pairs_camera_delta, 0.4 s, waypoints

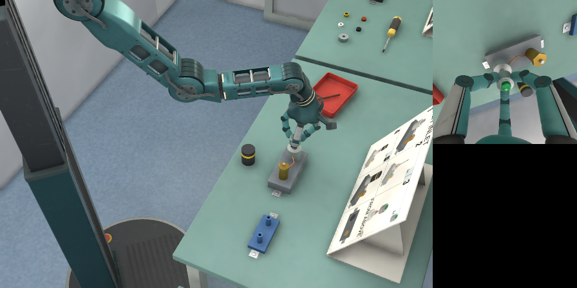R 229 -17 1556, -12 69 72, -96 10 -26, 25, tips 0 -20 151, 18 10 151, -18 10 151. Base. Camera 1272, -5 -66 -75

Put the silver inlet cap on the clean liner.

position x=+1 y=+0 z=+0 rotation rx=-1.1 ry=-2.4 rz=+0.1 grip=-12 thumb thumb_x=+0 thumb_y=-1 thumb_z=+0 index index_x=+1 index_y=+0 index_z=+0 middle middle_x=-1 middle_y=+0 middle_z=+0
